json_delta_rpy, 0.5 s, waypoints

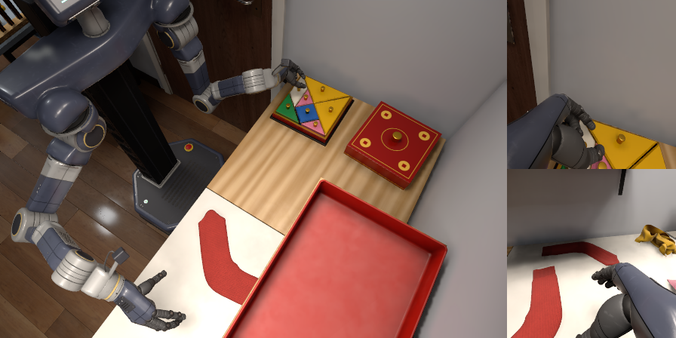R 500 -421 930, 28 50 -82, 87 -50 0, 96, tips 15 -12 123, 21 106 124, 4 106 125, -13 107 122, -28 104 102. L 443 388 880, 64 37 -67, 50 -87 0, 14, tips 15 -26 125, 15 -67 126, 7 -43 72, -10 -41 63, -22 -40 57. Base. Camera 744 -361 1806, -26 35 -90, 85 53 -4

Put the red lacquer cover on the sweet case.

{"right": {"position": {"x": 0.1, "y": 0.0, "z": 0.0}}, "left": {"position": {"x": 22.3, "y": -0.6, "z": 8.7}, "rotation": {"roll": 0.0, "pitch": 0.0, "yaw": 0.1}, "thumb": {"thumb_x": -0.1, "thumb_y": -0.9, "thumb_z": 0.0}, "index": {"index_x": 0.0, "index_y": 0.4, "index_z": 0.0}, "middle": {"middle_x": -1.0, "middle_y": -0.3, "middle_z": 1.7}, "ring": {"ring_x": 0.0, "ring_y": 1.0, "ring_z": 2.6}, "little": {"little_x": 0.1, "little_y": 1.0, "little_z": 1.9}}, "base": {"forward": -0.2, "left": 0.0, "turn_left": 0.0}}
